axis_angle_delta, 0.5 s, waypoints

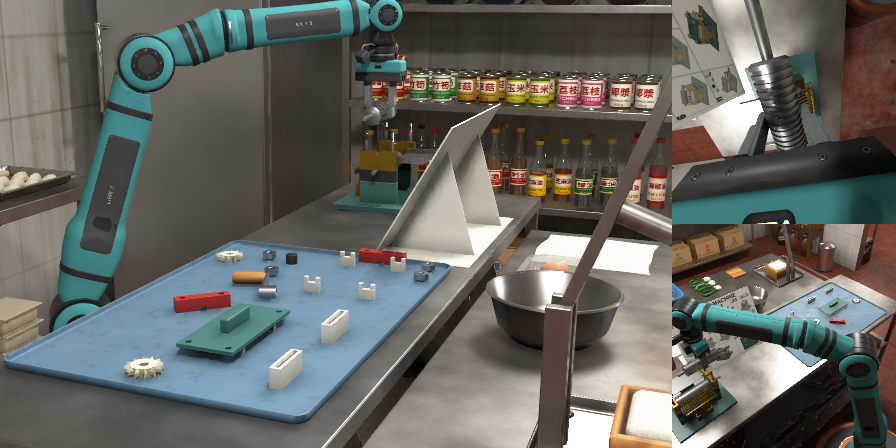R 571 493 234, 0 -1 -100, -99 -11 0, 43. Base. Camera 1422 -1436 495, -43 87 -25, 89 45 0

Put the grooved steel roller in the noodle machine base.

position: -0.4 6.9 -5.4; rotation: 0.92 0.15 0.37 0.2; gripper: 3.3
base: 0.0 0.0 0.0
